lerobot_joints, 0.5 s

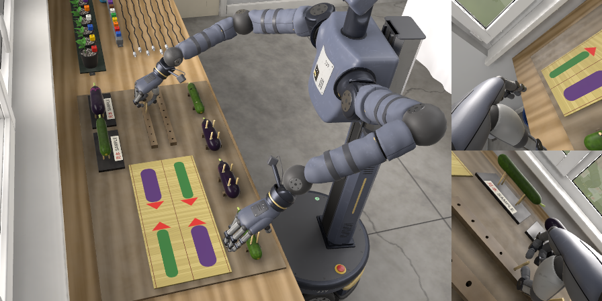R joints 64 40 -79 68 69 -33 4, 699 -237 816, 14 2 -99, 89 44 13, 6, tips 17 32 107, 18 62 108, 7 44 74, -10 41 65, -21 39 59. L joints 7 121 -35 116 78 -22 47, 430 510 973, 0 0 -100, -97 -22 0, 96, tips 15 12 123, 21 -106 124, 4 -106 125, -13 -107 122, -28 -104 102. Torso joints 680. Base. Camera 653 1295 2042, -13 -71 -69, -99 12 6
{"right_j1.pos": 64.3, "right_j2.pos": 40.2, "right_j3.pos": -78.9, "right_j4.pos": 67.9, "right_j5.pos": 68.8, "right_j6.pos": -32.9, "right_j7.pos": 3.7, "right_grip.pos": 6, "right_thumb_x.pos": 17.2, "right_thumb_y.pos": 32.1, "right_thumb_z.pos": 106.9, "right_index_x.pos": 18.4, "right_index_y.pos": 61.6, "right_index_z.pos": 108.0, "right_middle_x.pos": 6.7, "right_middle_y.pos": 43.8, "right_middle_z.pos": 73.8, "right_ring_x.pos": -9.5, "right_ring_y.pos": 40.9, "right_ring_z.pos": 65.1, "right_little_x.pos": -21.5, "right_little_y.pos": 39.4, "right_little_z.pos": 59.0, "left_j1.pos": 6.5, "left_j2.pos": 121.4, "left_j3.pos": -35.4, "left_j4.pos": 115.6, "left_j5.pos": 78.5, "left_j6.pos": -22.2, "left_j7.pos": 46.7, "left_grip.pos": 100, "left_thumb_x.pos": 15.0, "left_thumb_y.pos": 12.0, "left_thumb_z.pos": 123.1, "left_index_x.pos": 21.1, "left_index_y.pos": -105.7, "left_index_z.pos": 124.2, "left_middle_x.pos": 4.0, "left_middle_y.pos": -106.2, "left_middle_z.pos": 125.3, "left_ring_x.pos": -12.5, "left_ring_y.pos": -106.9, "left_ring_z.pos": 121.5, "left_little_x.pos": -28.2, "left_little_y.pos": -104.4, "left_little_z.pos": 102.2, "t1.pos": 679.5, "forward.pos": 0.0, "left.pos": 0.0, "turn_left.pos": 0.0}

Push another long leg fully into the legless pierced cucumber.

{"right_j1.pos": 64.1, "right_j2.pos": 40.7, "right_j3.pos": -78.9, "right_j4.pos": 68.9, "right_j5.pos": 68.0, "right_j6.pos": -32.9, "right_j7.pos": 4.6, "right_grip.pos": 6, "right_thumb_x.pos": 17.2, "right_thumb_y.pos": 32.2, "right_thumb_z.pos": 106.9, "right_index_x.pos": 18.4, "right_index_y.pos": 61.5, "right_index_z.pos": 108.1, "right_middle_x.pos": 6.7, "right_middle_y.pos": 43.8, "right_middle_z.pos": 74.1, "right_ring_x.pos": -9.5, "right_ring_y.pos": 40.2, "right_ring_z.pos": 66.5, "right_little_x.pos": -21.3, "right_little_y.pos": 39.5, "right_little_z.pos": 59.2, "left_j1.pos": 6.5, "left_j2.pos": 121.4, "left_j3.pos": -35.4, "left_j4.pos": 115.6, "left_j5.pos": 78.5, "left_j6.pos": -22.2, "left_j7.pos": 46.7, "left_grip.pos": 100, "left_thumb_x.pos": 15.0, "left_thumb_y.pos": 12.0, "left_thumb_z.pos": 123.1, "left_index_x.pos": 21.1, "left_index_y.pos": -105.7, "left_index_z.pos": 124.2, "left_middle_x.pos": 4.0, "left_middle_y.pos": -106.2, "left_middle_z.pos": 125.3, "left_ring_x.pos": -12.6, "left_ring_y.pos": -106.9, "left_ring_z.pos": 121.5, "left_little_x.pos": -28.2, "left_little_y.pos": -104.4, "left_little_z.pos": 102.2, "t1.pos": 679.5, "forward.pos": 0.0, "left.pos": 0.0, "turn_left.pos": 0.0}
